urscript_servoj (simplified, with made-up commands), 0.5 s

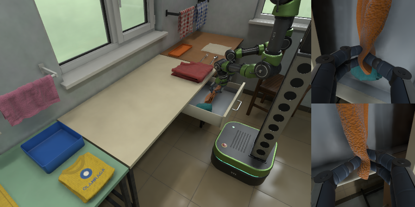R joints -24 -13 90 8 -94 24, 346 -107 126, 36 0 -93, 93 0 36, 3, tips 0 -10 143, 12 10 145, -12 11 145. L joints -27 -12 88 9 -94 26, 347 90 126, 35 0 -94, -94 1 -35, 1, tips 0 9 143, 12 -10 145, -12 -10 145. Torso joints 722. Base. Camera 16 1336 979, 46 -64 -62, -82 -57 -3
right: servoj([-0.4275, -0.2283, 1.5626, 0.1361, -1.6351, 0.4186])
right: rq_move(249)
right: set_thumb([0.000, -0.010, 0.143])
right: set_index([0.012, 0.010, 0.145])
right: set_middle([-0.012, 0.011, 0.145])
left: servoj([-0.4762, -0.2043, 1.5424, 0.1494, -1.6383, 0.4588])
left: rq_move(253)
left: set_thumb([0.000, 0.009, 0.143])
left: set_index([0.012, -0.010, 0.145])
left: set_middle([-0.012, -0.010, 0.145])
set_torso([0.722])
set_base([0.000, 0.000, 0.0000])

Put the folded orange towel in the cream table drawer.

right: servoj([-0.4231, -0.2091, 1.5047, 0.1565, -1.6436, 0.4096])
right: rq_move(255)
right: set_thumb([0.000, 0.010, 0.132])
right: set_index([0.012, -0.007, 0.136])
right: set_middle([-0.012, -0.008, 0.137])
left: servoj([-0.4729, -0.1887, 1.4875, 0.1682, -1.6418, 0.4506])
left: rq_move(255)
left: set_thumb([0.000, -0.011, 0.132])
left: set_index([0.012, 0.008, 0.137])
left: set_middle([-0.012, 0.008, 0.137])
set_base([0.000, 0.000, -0.0001])
